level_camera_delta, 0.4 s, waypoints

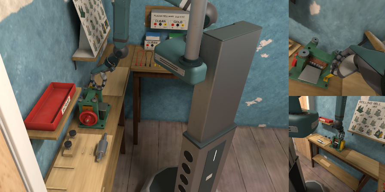R -218 716 1085, -3 99 -10, -96 0 29, 16, tips 16 31 124, 23 61 125, 6 62 125. Base. Camera 890, 1 58 81, 100 -2 0

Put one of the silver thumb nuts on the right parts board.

R499496499511484497485t502519494i498490497m500491496
